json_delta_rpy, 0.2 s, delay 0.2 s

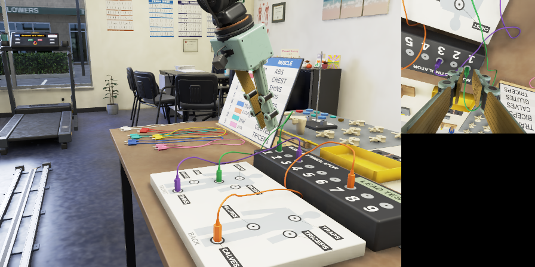R 902 -381 933, 43 7 -90, -17 98 0, 21. Base. Camera 454 -1122 1117, 33 91 -25, 94 -34 0

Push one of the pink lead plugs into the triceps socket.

{"arm": {"position": {"x": -16.8, "y": 24.4, "z": 2.8}, "rotation": {"roll": -0.2, "pitch": 4.7, "yaw": -0.4}}}
